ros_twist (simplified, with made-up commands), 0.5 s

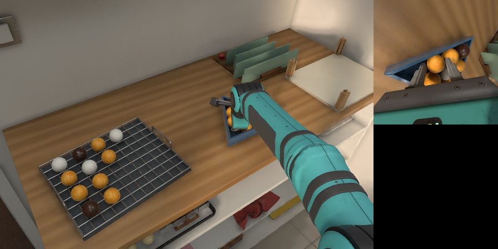R 573 -232 40, 44 -25 -86, 75 -42 51, 48. Camera -27 336 781, 62 -38 -69, -51 -86 2

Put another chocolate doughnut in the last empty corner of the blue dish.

twist: {linear: {x: -0.029, y: 0.068, z: 0.087}, angular: {x: 0.05, y: 0.04, z: 0.02}}
gripper: {position: 0.048}
